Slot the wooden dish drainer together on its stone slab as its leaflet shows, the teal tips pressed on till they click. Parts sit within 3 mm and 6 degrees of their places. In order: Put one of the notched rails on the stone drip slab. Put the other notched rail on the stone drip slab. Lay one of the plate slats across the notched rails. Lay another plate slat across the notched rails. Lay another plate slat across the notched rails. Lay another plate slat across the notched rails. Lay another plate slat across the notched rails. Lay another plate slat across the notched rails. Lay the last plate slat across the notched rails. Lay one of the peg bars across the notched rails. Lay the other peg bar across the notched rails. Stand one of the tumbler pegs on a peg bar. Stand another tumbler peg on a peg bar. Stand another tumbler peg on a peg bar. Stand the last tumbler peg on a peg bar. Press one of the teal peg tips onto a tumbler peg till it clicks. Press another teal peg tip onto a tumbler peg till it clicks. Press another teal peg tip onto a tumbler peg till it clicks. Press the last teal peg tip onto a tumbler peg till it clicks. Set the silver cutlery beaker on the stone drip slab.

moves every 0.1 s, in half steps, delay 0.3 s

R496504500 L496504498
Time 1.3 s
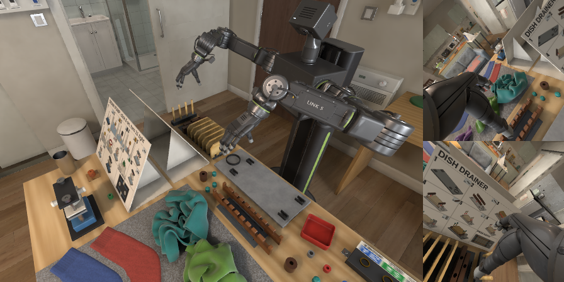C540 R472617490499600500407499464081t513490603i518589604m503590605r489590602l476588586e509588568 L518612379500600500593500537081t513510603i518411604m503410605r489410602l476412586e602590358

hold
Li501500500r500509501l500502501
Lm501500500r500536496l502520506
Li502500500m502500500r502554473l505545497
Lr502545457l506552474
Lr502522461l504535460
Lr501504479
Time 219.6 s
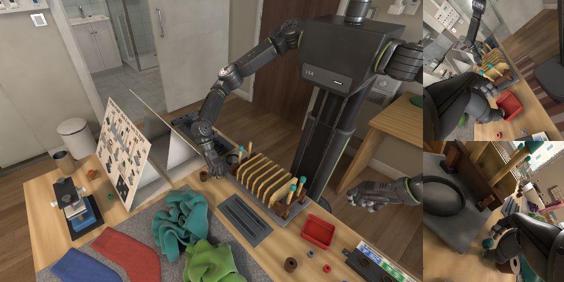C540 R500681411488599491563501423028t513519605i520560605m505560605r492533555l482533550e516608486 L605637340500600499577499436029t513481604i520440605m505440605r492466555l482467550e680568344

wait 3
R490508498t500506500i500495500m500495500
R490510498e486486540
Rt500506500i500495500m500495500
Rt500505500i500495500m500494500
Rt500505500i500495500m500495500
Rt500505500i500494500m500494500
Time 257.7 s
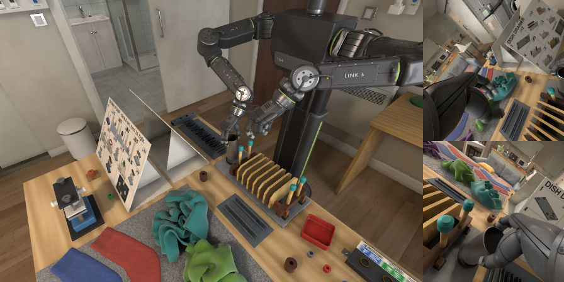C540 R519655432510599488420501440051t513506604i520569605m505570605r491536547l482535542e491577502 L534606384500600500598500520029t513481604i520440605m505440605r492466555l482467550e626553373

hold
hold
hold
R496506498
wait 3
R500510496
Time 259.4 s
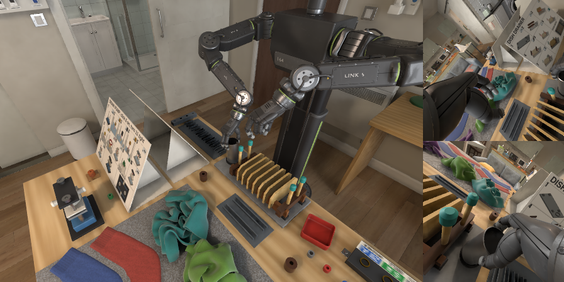C540 R520659432510599489420501440051t513506604i520569605m505570605r491536547l482535542e491580501 L534606384500600500598500520029t513481604i520440605m505440605r492466555l482467550e626553373

R508514484
R504514490e514492474
hold
hold
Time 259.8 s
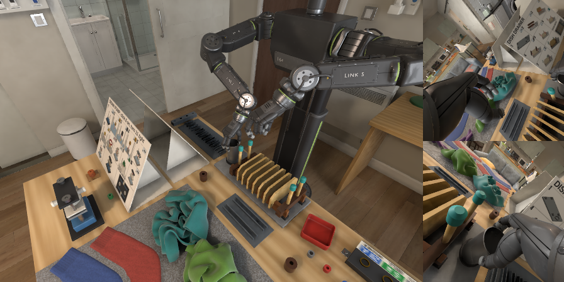C540 R521660430502600499420501440051t513506604i520569605m505570605r491536547l482535542e496580493 L535606384500600500598500520029t513481604i520440605m505440605r492466555l482467550e626553373

hold
hold
R496506496t500516499i500493500m500492499
R498504498t500506500i500498500m500497500
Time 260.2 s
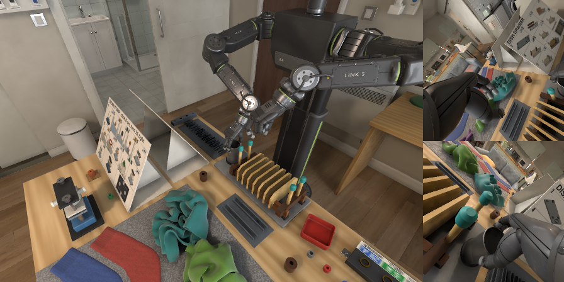C540 R521660429501600501420501440051t513506604i520569605m505569605r491536547l482535542e496580492 L535606384500600500598500520029t513481604i520440605m505440605r492466555l482467550e625553373

Rt500499500i500501500m500501500
R498500498i500501500m500501500
R498484498t500499500i500502500m500502500
R496466500t500498500i500503500m500502500
R492452508502496500500t500495500i500506500m500506500r500499501l500499501
R486444520502488500500t500491500i500511500m500511500r500500503l501498502
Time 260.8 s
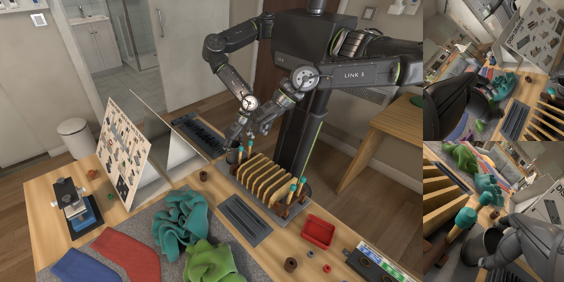C540 R521660429501600501420501440055t512504604i520571605m505571605r491536547l482535542e496579492 L534606384500600500598500520029t513481604i520440605m505440605r492466555l482467550e625553373

R476442546500476500500i500510500m500511500r500498505l500499504e464432558
R463438568500466500500t500496500r500499503l500499503e453420592 Le534496502
R455436586500460498500r500498504l500499505e453414618
R453438592502456498500e459416636
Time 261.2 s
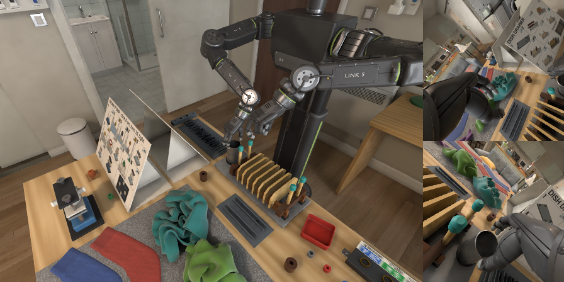C540 R520651431500600501422501437069t512497604i520579605m505579605r491536549l482534544e492572497 L535606384499600500598500520029t513481604i520440605m505440605r492466555l482467550e626553373

R459446582502462498500r500499503e473428626
R468458564502468498500e485446608
R480476538l501500501e493462570
hold
